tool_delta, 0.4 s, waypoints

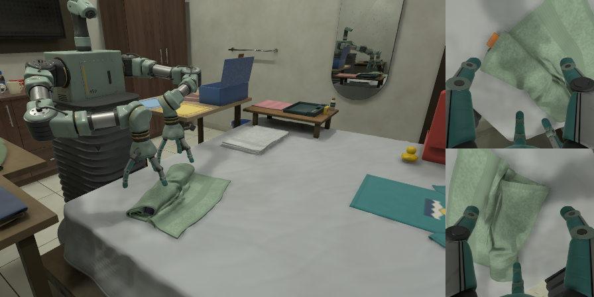R -273 483 913, 7 100 -4, -85 8 52, 142, tips 0 -82 147, 70 41 146, -79 38 145. L -199 483 1110, 7 100 -4, 85 -8 -52, 142, tips 0 81 147, 69 -39 147, -71 -40 147. Base. Camera 597, 0 37 93, 100 0 0

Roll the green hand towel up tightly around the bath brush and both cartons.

R504503495503499500500t500499500i501501500m507502502 L500483493497500500500t500501500i503498499m499500500 B500500500
